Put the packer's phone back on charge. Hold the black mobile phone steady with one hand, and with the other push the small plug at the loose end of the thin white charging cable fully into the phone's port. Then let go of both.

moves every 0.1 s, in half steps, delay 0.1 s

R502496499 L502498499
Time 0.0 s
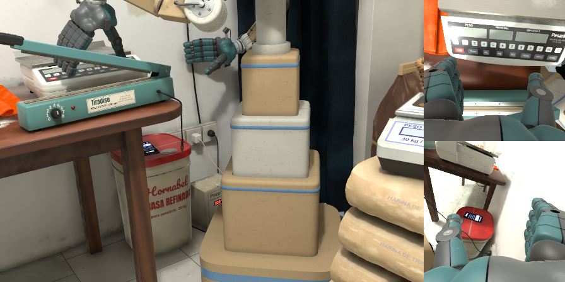C520 R482593765412520457452468582156t500404681i543593684m514593684r486593684l457593684e574520750 L409561605477593529575499566157t500597680i543407683m514407683r486407683l457407683e498527563

E502491
E506472
E510455
E511454
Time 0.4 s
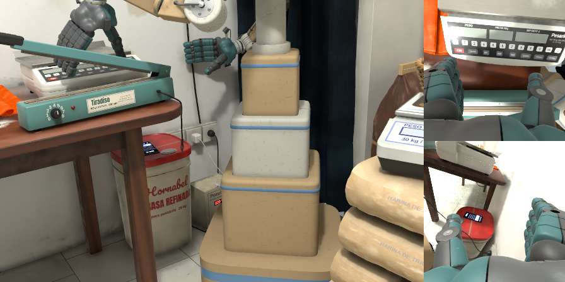C520 R482593765412520457452468582156t500404681i543593684m514593684r486593684l457593684e574520750 L409561606477593528576499566157t500597680i543407683m514407683r486407683l457407683e498527563

hold
hold
hold
hold
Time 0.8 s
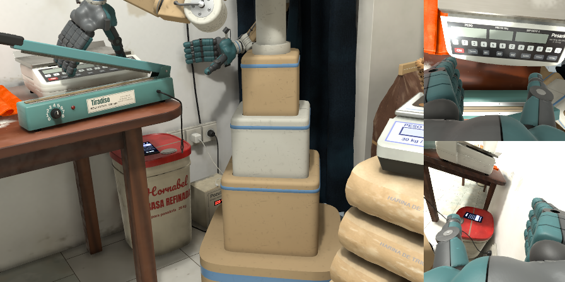C520 R482593765412520457452468582156t500404681i543593684m514593684r486593684l457593684e574520750 L409561606477593528576499566157t500597680i543407683m514407683r486407683l457407683e498527563

hold
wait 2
R494496492508504504500t500504500i500496500m500496500r500496500l500496500 L514478502505504504500t500495500i500505500m500505500r500505500l500505500
R484496485514510509500t500509500i500490500m500490500r500490500l500490500 L526458508509510506500t500490500i500510500m500510500r500510500l500510500
R475498484520514510500t500511500i500488500m500488500r500488500l500488500 L535446516512514506500t500488500i500512500m500512500r500512500l500512500
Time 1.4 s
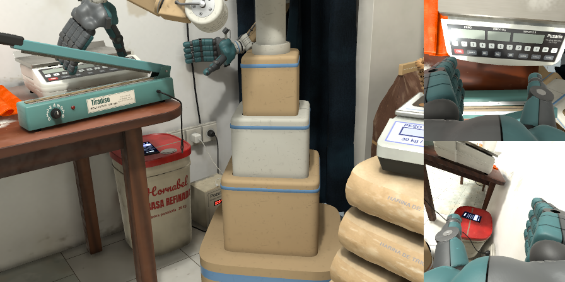C520 R480593765411520459455464582156t500406681i543591684m514591684r486591684l457591684e575520749 L411558606476592531577499564157t500595681i543409684m514409684r486409684l457409684e499527562

R470502487523516510500t500510499i500489499m500489499r500489499l500489499 L536442525515516506500t500489500i500511500m500511500r500511500l500511500
R465504486524520509500t500510499i500489500m500489500r500489500l500489500 L543438528515518506500t500490499i500511500m500511500r500511500l500511500
R465504486528522507500t500510499i500489500m500489500r500489500l500489500 L550436530515520506500t500490500i500511500m500511500r500511500l500511500
R468500487529524506500t500510499i500488500m500488500r500488500l500488500 L557436530514522505500t500490500i500511500m500511500r500511500l500511500
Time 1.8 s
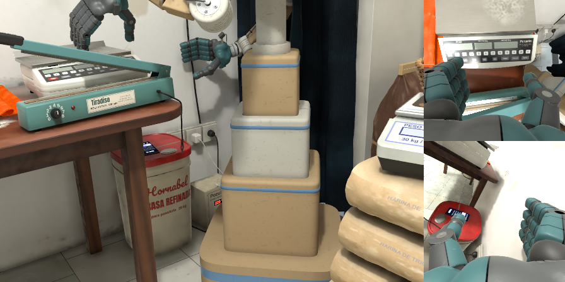C520 R473595762405519475468448579133t500418681i543577684m514577684r486577684l457577684e579523743 L419546612476587543584497554133t500582681i543423684m514423684r486423684l457423684e502526556

R472500486530524503500t500511500i500489500m500489500r500489500l500489500 L562440529514524505500t500490500i500511500m500511500r500511500l500511500
R478500487529524498500t500511500i500489500m500489500r500489500l500489500 L566446525514524505500t500490500i500511500m500511500r500511500l500511500
R482498489526526495500t500511500i500495500m500495500r500495500l500495500 L571452522512526503500t500490500i500511500m500511500r500511500l500511500
R484496492527526492500t500504500i500496500m500496500r500496500l500496500 L578460517511526502500t500490500i500511500m500511500r500511500l500511500
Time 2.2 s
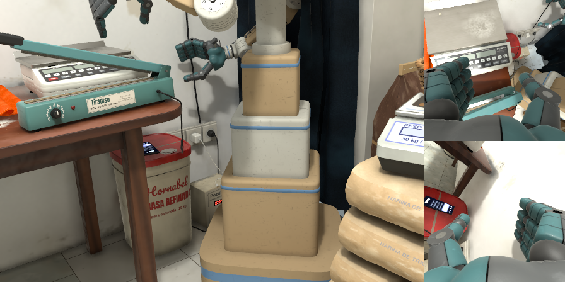C520 R467595760403522497482431570109t500429681i543564684m514564684r486564684l457564684e583526733 L433534619480582554592497539110t500572681i543436684m514436684r486436684l457436684e505525550

R484494492527524490500t500504500i500497500m500497500r500497500l500497500 L582468513513526500500t500490500i500511500m500511500r500511500l500511500
R485490494526522485500t500500499i500501500m500501500r500501500l500501500 L587480510514524499500t500490500i500511500m500511500r500511500l500511500
R488488497524520482500t500507500i500498500m500498500r500498500l500498500 L589488506516524501500t500490500i500512500m500512500r500512500l500512500
R488486497523516478500t500502500 L590496500517522500500t500490500i500512500m500512500r500512500l500512500
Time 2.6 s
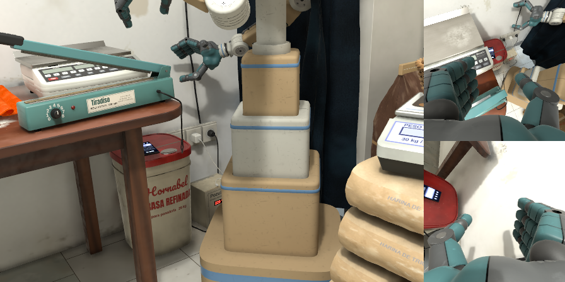C520 R463594760406530518486420558103t500433680i543562684m514562684r486562684l457562684e587528722 L450528622489576564598496521088t500562681i543448684m514448684r486448684l457448684e512522541

R486482495522512476500t500505501 L588502497518520497500t500489500i500512500m500512500r500512500l500512500
R486480495519508476500t500513500i500494500m500494500r500494500l500494500 L581506495518514497500t500489500i500512500m500512500r500512500l500512500
R487480492516502475500t500504500i500499500m500499500r500499500l500499500 L574510492519510496500t500489500i500513500m500513500r500513500l500513500
R482474486514496475500t500499500 L572516486519504496500t500489500i500513500m500513500r500513500l500513500
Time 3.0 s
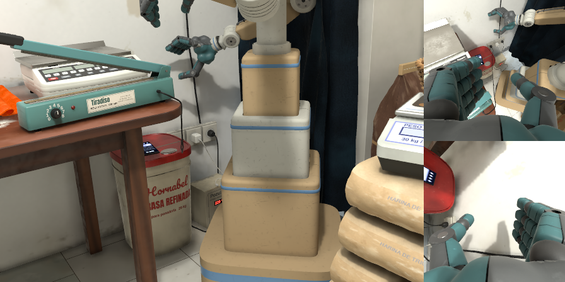C520 R461592759415542531475415547093t500440681i543559684m514559684r486559684l457559684e587529715 L469529621498568573599494508064t500552681i543462684m514462684r486462684l457462684e528517530

R481470482515494474500i500502500m500502500r500502500l500502500 L569522479519498496500t500488499i500513499m500513499r500513499l500513499
R478466477514488472500i500502500m500502500r500502500l500502500 L564528472518492497500t500488500i500513500m500513500r500513500l500513500
R474464472514482472500 L556532465515488496500t500487500i500513500m500513500r500513500l500513500
R474464469512478473500 L549538458510482497500t500487500i500505500m500505500r500505500l500505500
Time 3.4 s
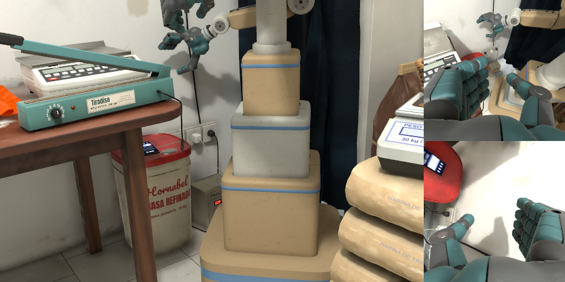C520 R456586754423556530454418534096t500438681i543560684m514560684r486560684l457560684e584530713 L483534617498557582599490510037t500540681i543477684m514477684r486477684l457477684e550505519

R476466465511476474500 L541544452506478498500t500487500i500505500m500505500r500505500l500505500
R477468462510472477500 L536552445503476498500t500487500
R478470461510472477500 L533556440499476498500t500487500i500503500m500503500r500503500l500503500
R481472462509472478500 L528558441494478499500t500495498i500503499m500503499r500503499l500503499
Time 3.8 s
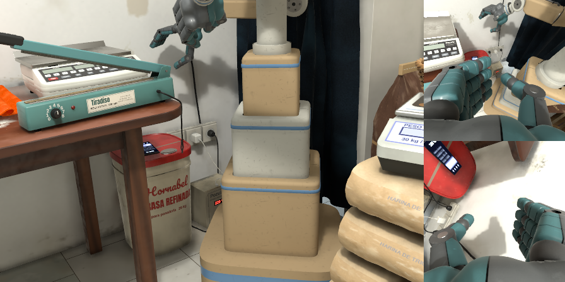C520 R451579746429567521435426516097t500437681i543560684m514560684r486560684l457560684e578532713 L491545605485554583596488525018t500527681i543483684m514483684r486483684l457483684e569488514

R478472461509472478500 L526560441492480496500t500486494i500507497m500507497r500507497l500507497
R477476462509472478500 L525560444491482494500t500495500i500501500m500501500r500501500l500501500
R476476465509472478500 L525560444489482496500t500492497i500502499m500502499r500502499l500502499
R476474468510474477500 L528560447489484496500t500488496i500504499m500504499r500504499l500504499
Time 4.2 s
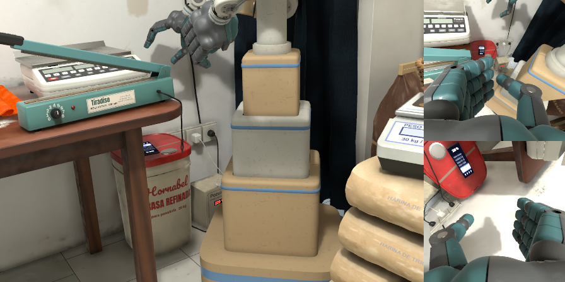C520 R446574737437577513422437496098t500437681i543560684m514560684r486560684l457560684e568534713 L496558592475559577591487540005t500518679i543487682m514487682r486487682l457487682e580481516

R473474468510474477500 L530562450491486494500t500503502i500498501m500498501r500498501l500498501
R472474469510474477500 L534562452491486494500t500503502i500497501m500497501r500497501l500497501
R470472470511476474500 L538562454490486493500
R473468470510478477500 L540556457490488493500
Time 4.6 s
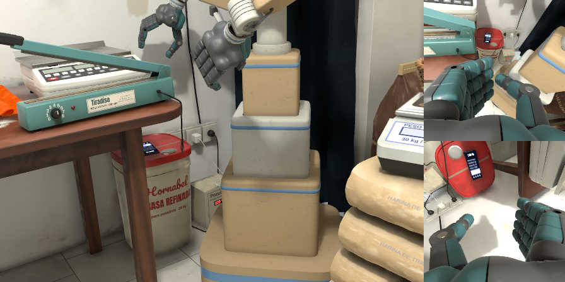C520 R440569730449586508416453474098t500437681i543560684m514560684r486560684l457560684e553535711 L503572581469565570585487550004t500516679i543486683m514486683r486486683l457486683e587481521

R478466471509478478500 L543550460491490494500t500502501
R486468475507482482500 L539538468492492493500
R490472480505486486500 L533530478494492495500
R495478486503488488500 L527522482495494496500
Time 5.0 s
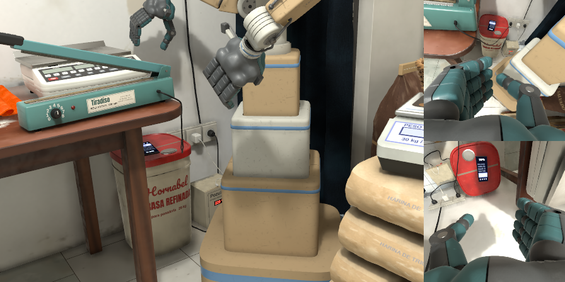C520 R436563723462592507415468458098t500437681i543560684m514560684r486560684l457560684e536534708 L511583573467570564581485557007t500518680i543485683m514485683r486485683l457485683e592481526

R496482491501492492500 L520516487495496496500
R498488494502496496500 L512508493
hold
hold
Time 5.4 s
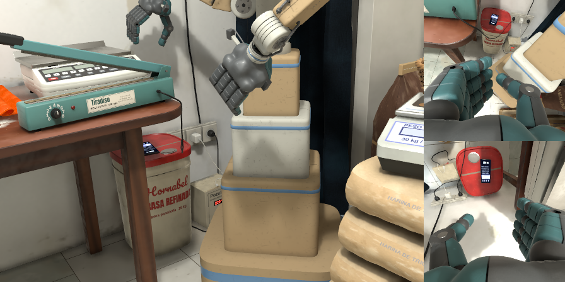C520 R434560721466594507416473453098t500437681i543560684m514560684r486560684l457560684e530532707 L515587570467572561579486560007t500518680i543485683m514485683r486485683l457485683e595481528

hold
hold
hold
R502496503 L502494503
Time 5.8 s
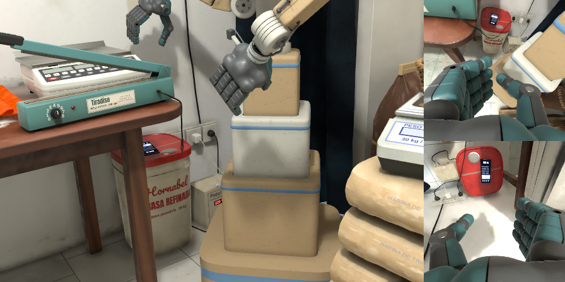C520 R435560721466594507416473453098t500437681i543560684m514560684r486560684l457560684e530532707 L515587570467572561579486560007t500518680i543485683m514485683r486485683l457485683e595481528

hold
R504496502
hold
hold
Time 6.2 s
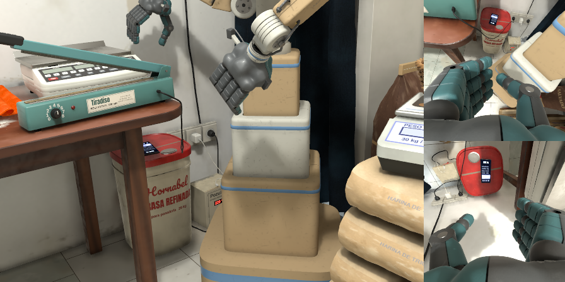C520 R435560721466594507416473453098t500437681i543560684m514560684r486560684l457560684e530532707 L515586570467572561579486560007t500518680i543485683m514485683r486485683l457485683e595480528

R501498502
R501500502 L501500502
R501506502e498508504 L501506502e499510498
R504514502e498518504 L503514500e499516498
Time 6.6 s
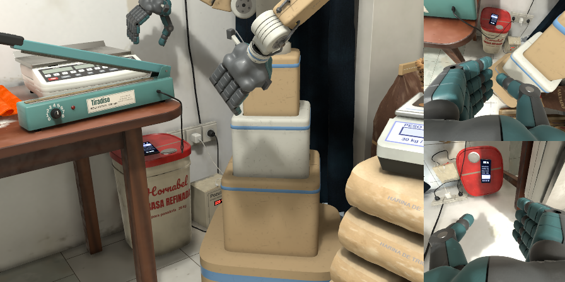C520 R435560721466594507416473453098t500437681i543560684m514560684r486560684l457560684e530532707 L515587570467572561579486560007t500518680i543485683m514485683r486485683l457485683e595481528

R504522502e500524503 L503520500e499522498
R501526502e498530501 L501526502e499528498
R501534502e498536501 L501534502e499536498
R503540500e498542501 L501540502e497542500
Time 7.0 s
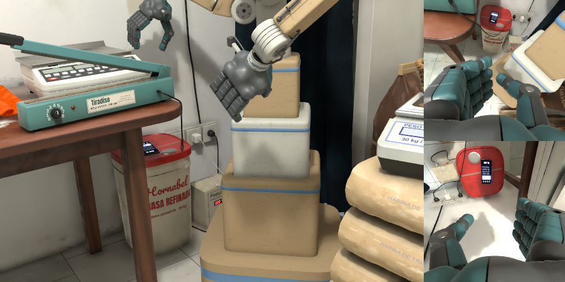C520 R435566721466594507416473453098t500437681i543560684m514560684r486560684l457560684e530537707 L515592570467572561579486560007t500518680i543485683m514485683r486485683l457485683e595486528

R503546500e501544502 L503544500e498546501
R503552500e503544500 L503550500e496552505
R501548502e503542500 L501548502e498550504
R501540502e498540501 L501540502e498542501
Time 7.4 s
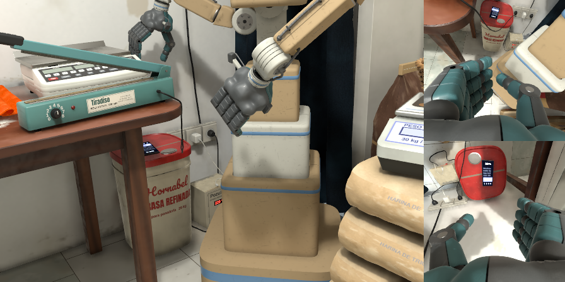C520 R435578721466594507416473453098t500437681i543560684m514560684r486560684l457560684e531547707 L515603570467572561579486560007t500518680i543485683m514485683r486485683l457485683e595496529

R501536502e498540501 L503536500e499538498
R503538500e500542503 L503538500e499538498
R503538500e500542503 L503538500e497540500
R503540500e500542503 L501540502e497542500
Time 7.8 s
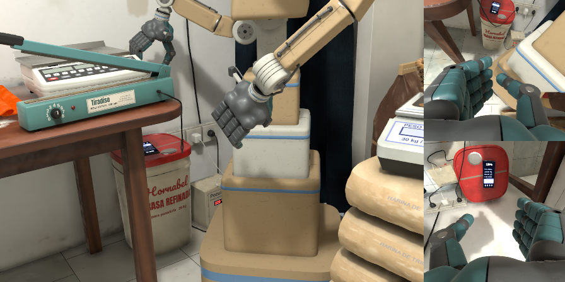C520 R435587721466594507416473453098t500437681i543560684m514560684r486560684l457560684e531556707 L515612570467572561579486560007t500518680i543485683m514485683r486485683l457485683e594505529

R501542502e500542503 L501540502e497542500
R501540502500500500500e497542502 L501538502e497540500
R503536500e497542502 L503536500e498536497
R503538500e497542502 L503538500e497538500
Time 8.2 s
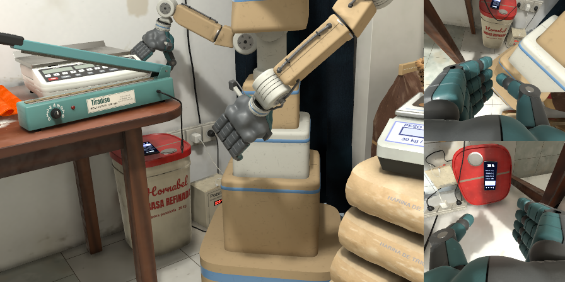C520 R435596721466594507416473453098t500437681i543560684m514560684r486560684l457560684e531565707 L515621570467572561579486560007t500518680i543485683m514485683r486485683l457485683e594514529

R503540500e498542504 L503538500e497540500
R501542502e500542503 L501540502e496542501
R501540502500500500500e498542501 L501540502e496540501
R503538500e497542502 L503538500e497538500
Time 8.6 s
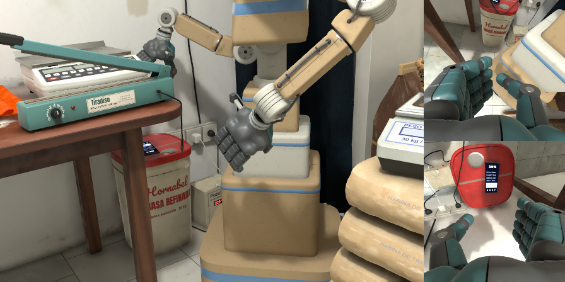C520 R435605721466594507416473453098t500437681i543560684m514560684r486560684l457560684e531575707 L515631570467572561579486560007t500518680i543485683m514485683r486485683l457485683e593522529

R503538500e498542501 L503538500e496538501
R501540502e500542503 L503540500e496540501
R501538502e498542504 L501538502e494538499
R501540502e497544502 L501538502e494538499
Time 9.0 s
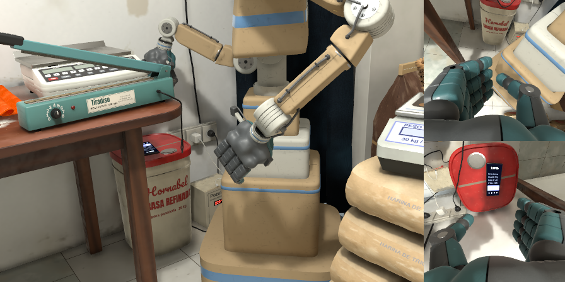C520 R435614721467594507416473453098t500437681i543560684m514560684r486560684l457560684e531584707 L515640570467572561579485560007t500518680i543485683m514485683r486485683l457485683e593531530

R503540500e498544501 L501540502e494540499
R503542500e498544501 L501542502e494542499
R501540502e497544502 L501540502e494540499
R501540502e498544504 L500538500e493538498
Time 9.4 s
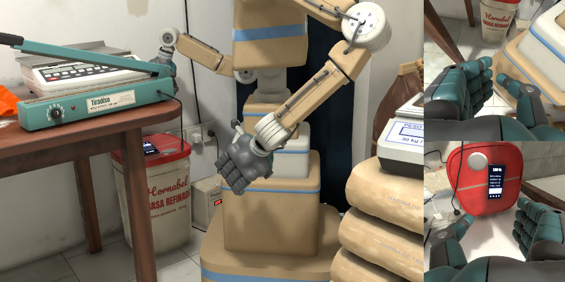C520 R435624721467594507416474453098t500437681i543560684m514560684r486560684l457560684e530594708 L515649570467572561579486560007t500518680i543485683m514485683r486485683l457485683e592539530

R501542502e500544503 L500540500e493540500
R501540502e498542501 L503540500e493538500
R503540500e497544502 L503540500e494538502
R503538500e497544502 L501538502e493536500
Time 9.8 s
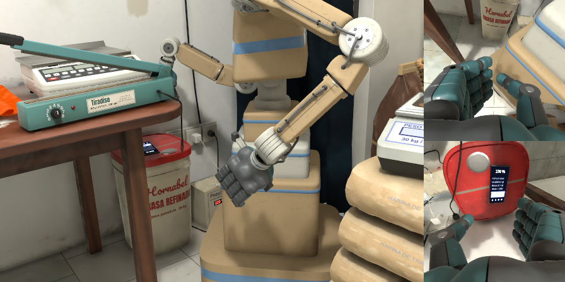C520 R435633721467594507416474453098t500437681i543560684m514560684r486560684l457560684e530604708 L515659570467572561579486560007t500518680i543485683m514485683r486485683l457485683e591548530

R501540502e497544502 L501540502e492538499
R501540502e497544502 L501540502e493538500
R501540502e497544502 L500540500e493538500
R500536500e497544502 L500538500e492536499
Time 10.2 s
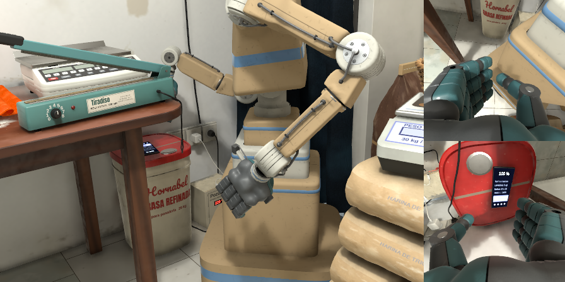C520 R435643722467594507416474453098t500437681i543560684m514560684r486560684l457560684e530614708 L515668570467572561579486560007t500518680i543485683m514485683r486485683l457485683e590556530

R500530500e494542505 L501532502e492530496
R501524502e492540506 L501524502e492522493
R501518502e494528505 L501518502e495518496
R500510500e497516502 L500512500e496512498
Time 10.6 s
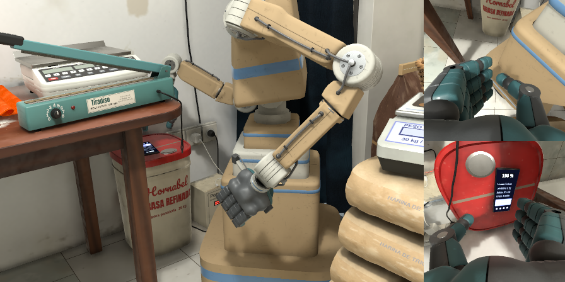C520 R435649722467594507416474453098t500437681i543560684m514560684r486560684l457560684e529623709 L515675570467572561579486560007t500518680i543485683m514485683r486485683l457485683e588562530

hold
hold
hold
hold
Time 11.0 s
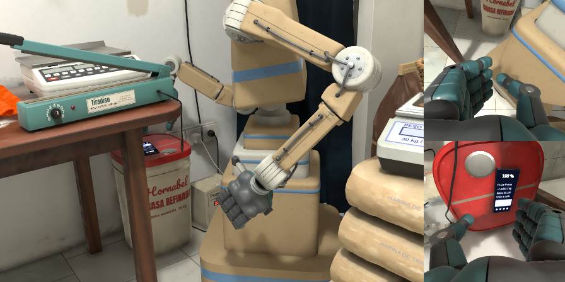C520 R435650721466594507416473453098t500437681i543560684m514560684r486560684l457560684e529625709 L515676570467572561579486560007t500518680i543485683m514485683r486485683l457485683e588564530

hold
R491506494498500494500t500501500i500499500m500499500r500499500l500499500
R479516486496502485500t500504500i500495500m500495500r500495500l500495500
R469522478494502479500
R464526475495502476500t500499500i500501500m500501500r500501500l500501500
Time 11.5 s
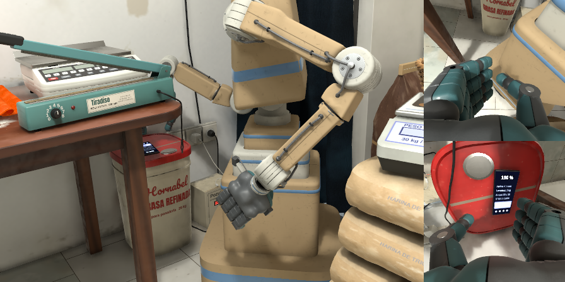C520 R433652720472596506414477454096t500437681i543559684m514559684r486559684l457559684e524624709 L515676570467572561579486560007t500518680i543485683m514485683r486485683l457485683e588564530

R462526476494502475500t500507500i500498500m500498500r500498500l500498500
R467526480495502476500t500501500
R476528485496502481500t500505500
R487530490495502486500t500513499i500493500m500493500r500493500l500493500
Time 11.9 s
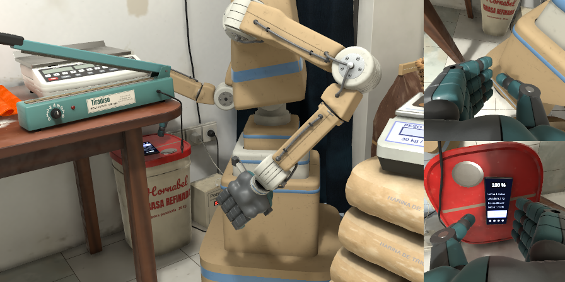C520 R425659715490599503411492456090t500441681i543557684m514557684r486557684l457557684e508619710 L515676570467572561579486560007t500518680i543485683m514485683r486485683l457485683e588564530

R495528496496500491500t500503500i500499500m500499500r500499500l500499500
R500522500498500494500t500498500
R501510502
Ri500502500m500502500r500502500l500502500
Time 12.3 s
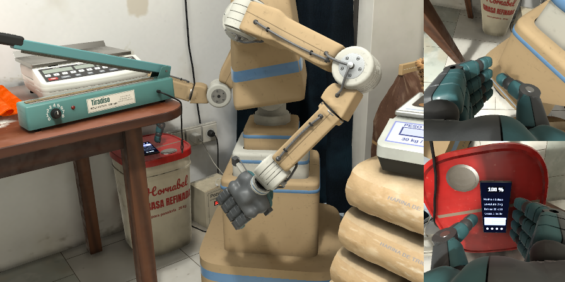C520 R423665713500600500410500456082t500446681i543554684m514554684r486554684l457554684e502617711 L515676570467572561579486560007t500518680i543485683m514485683r486485683l457485683e588564530

hold
hold
hold
R500500500
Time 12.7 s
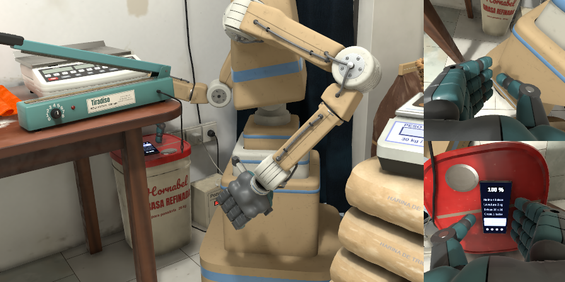C520 R423666713499600500410500456088t500442681i543555684m514555684r486555684l457555684e503617711 L515676570467572561579486560007t500518680i543485683m514485683r486485683l457485683e588564530

R500504500
R501506502
R503504500
R503504500
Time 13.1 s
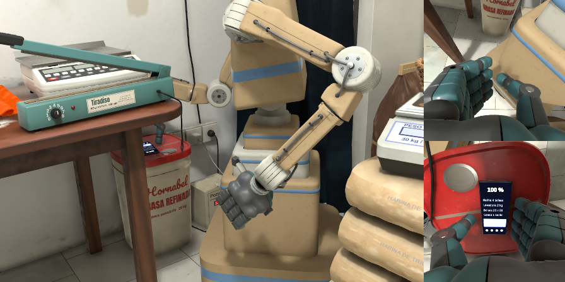C520 R423667713499600500410500456088t500442681i543555684m514555684r486555684l457555684e503617711 L515676570467572561579486560007t500518680i543485683m514485683r486485683l457485683e588564530

R502504499
R501504502
R501504502
R501504502
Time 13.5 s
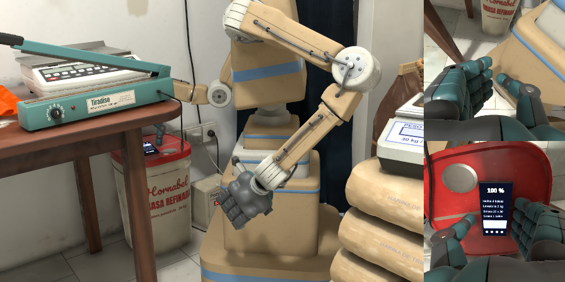C520 R423668713499600500410500456088t500442681i543555684m514555684r486555684l457555684e503617710 L515676570467572561579486560007t500518680i543485683m514485683r486485683l457485683e588564530

R500504500
R501496502
hold
hold
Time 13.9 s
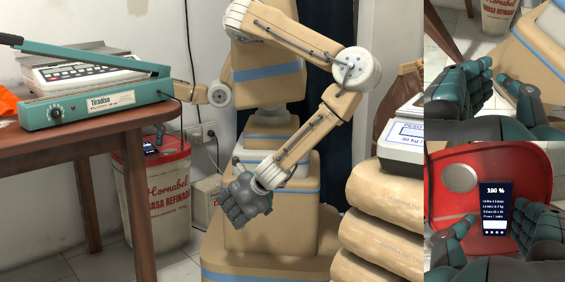C520 R423669713499600500410499456088t500441681i543555684m514555684r486555684l457555684e503617711 L515676570467572561579486560007t500518680i543485683m514485683r486485683l457485683e588564530

R502498499
hold
hold
R501496502499500498500t500503500i500497500m500497500r500497500l500497500
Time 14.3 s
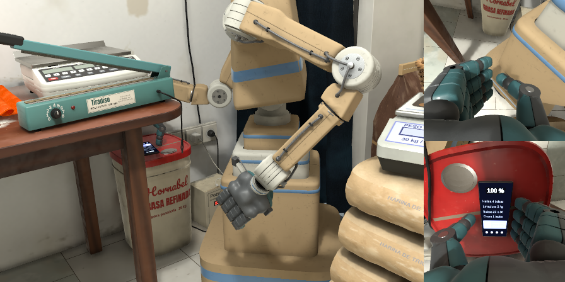C520 R423669713499600500410500456088t500441681i543555684m514555684r486555684l457555684e503617710 L515676570467572561579486560007t500518680i543485683m514485683r486485683l457485683e588564530

R501494502t500506500i500498500m500498500r500498500l500498500
Rt500518498i500493499m500493499r500493499l500493499
Rt500531495i500487499m500487499r500487499l500487499
Rt500502500i500496500m500496500r500496500l500496500
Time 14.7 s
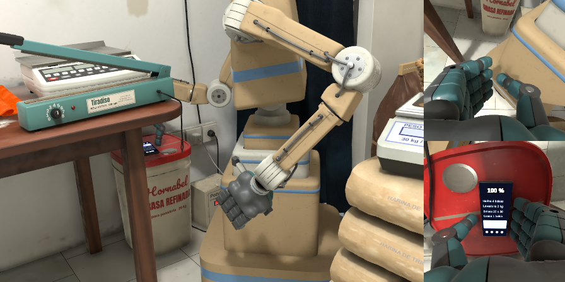C520 R423668713500600500410500456077t500449680i543551683m514551683r486551683l457551683e503617711 L515676570467572561579486560007t500518680i543485683m514485683r486485683l457485683e588564530

Rt500505500i500495500m500495500r500495500l500495500
Rt500489501i500501500m500501500r500501500l500501500
Rt500492501
Rt500494500
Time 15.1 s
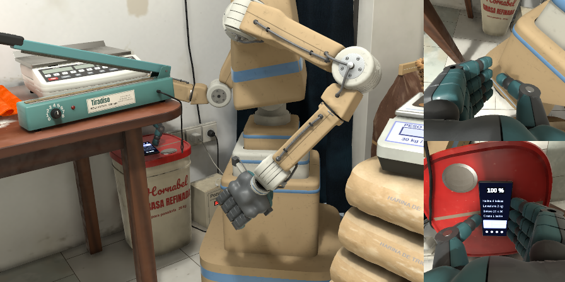C520 R423668713500600500410500456065t500455680i543546683m514546683r486546683l457546683e503617711 L515676570467572561579486560007t500518680i543485683m514485683r486485683l457485683e588564530

Rt500497500
hold
Rt500502500i500497500m500497500r500497500l500497500
Rt500505500i500498500m500498500r500498500l500498500
Rt500509499i500497500m500497500r500497500l500497500
